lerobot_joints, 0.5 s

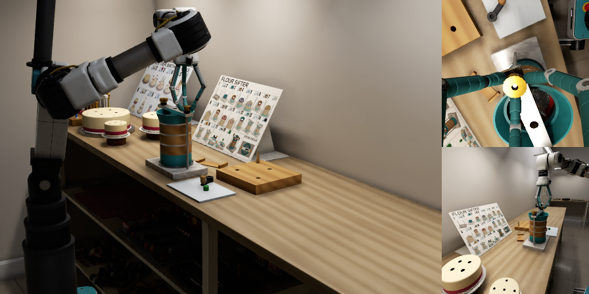R joints 124 16 -89 109 116 -89 -52, 480 80 244, 0 0 -100, -82 58 0, 24, tips 0 -19 199, 16 9 199, -15 9 198. Torso joints 250. Base. Camera 4 -1943 674, 27 93 -26, 96 -28 0
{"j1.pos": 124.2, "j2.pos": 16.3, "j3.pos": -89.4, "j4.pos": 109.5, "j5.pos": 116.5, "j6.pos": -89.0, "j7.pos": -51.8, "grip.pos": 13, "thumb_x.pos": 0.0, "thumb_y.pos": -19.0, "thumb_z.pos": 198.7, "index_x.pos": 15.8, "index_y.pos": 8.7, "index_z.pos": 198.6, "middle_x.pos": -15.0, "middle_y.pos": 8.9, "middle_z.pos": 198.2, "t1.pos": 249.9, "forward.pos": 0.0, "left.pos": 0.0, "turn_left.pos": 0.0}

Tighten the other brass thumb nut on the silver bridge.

{"j1.pos": 128.2, "j2.pos": 15.9, "j3.pos": -93.3, "j4.pos": 109.2, "j5.pos": 119.3, "j6.pos": -85.7, "j7.pos": -22.8, "grip.pos": 5, "thumb_x.pos": 0.0, "thumb_y.pos": -1.2, "thumb_z.pos": 192.7, "index_x.pos": -6.1, "index_y.pos": -3.2, "index_z.pos": 189.2, "middle_x.pos": 4.1, "middle_y.pos": -4.3, "middle_z.pos": 190.2, "t1.pos": 249.2, "forward.pos": 0.0, "left.pos": -0.1, "turn_left.pos": 0.0}
